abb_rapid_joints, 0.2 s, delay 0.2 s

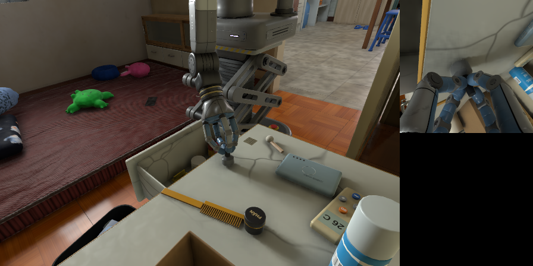R joints -24 76 98 -43 -37 7, 399 277 217, 31 59 -74, 35 66 67, 10, tips 0 -8 119, 10 0 123, 0 16 122, -10 0 123. Torso joints 30. Camera 748 563 560, -57 -62 -54, -71 70 -6
MoveAbsJ [-24.5,75.6,97.9,-43.1,-37.1,7.0], vmax, fine, tool0;
g_MoveTo 10.3;
Set_thumb [0.0,-7.6,118.5];
Set_index [9.9,0.0,123.1];
Set_middle [0.0,16.0,122.1];
Set_ring [-9.6,0.0,122.8];
Set_torso [30.4];

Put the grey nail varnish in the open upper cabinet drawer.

MoveAbsJ [-23.7,70.1,102.8,-44.9,-37.2,7.7], vmax, fine, tool0;
g_MoveTo 0.0;
Set_thumb [0.0,-6.9,117.6];
Set_index [-6.0,0.0,113.2];
Set_middle [0.0,1.2,114.4];
Set_ring [6.5,0.0,113.0];
